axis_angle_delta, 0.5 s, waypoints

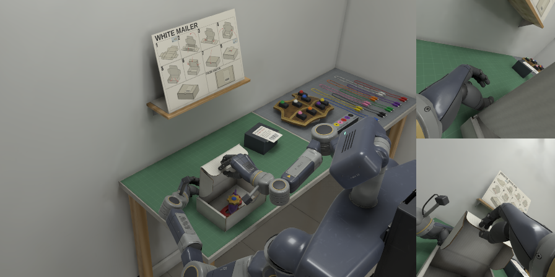R 545 -26 969, 79 1 -62, 62 -1 79, 7, tips 14 34 126, 25 55 127, 7 58 126, -10 43 56, -22 42 51. L 653 -24 815, -20 -88 -44, -97 23 0, 32, tips 15 -23 125, 24 -69 125, 6 -70 125, -10 -40 66, -22 -39 60. Base. Camera -286 825 1952, 60 -55 -58, -68 -74 1

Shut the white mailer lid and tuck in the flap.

right position: -0.2 0.0 3.0; rotation: -0.04 1.00 0.01 16.2; gripper: 2.8; thumb: 0.0 -1.1 -0.1; index: -0.1 1.7 -0.1; middle: 0.0 1.3 0.0; ring: 0.0 -0.2 0.4; little: 0.1 -0.2 0.3
left position: 0.0 0.0 0.0; rotation: -0.54 -0.48 0.69 0.1; gripper: 3.1; thumb: 0.0 -0.1 0.0; index: 0.0 0.0 0.0; middle: 0.0 0.0 0.0; ring: 0.0 0.0 0.0; little: 0.0 0.0 0.0
base: 0.0 0.0 0.0
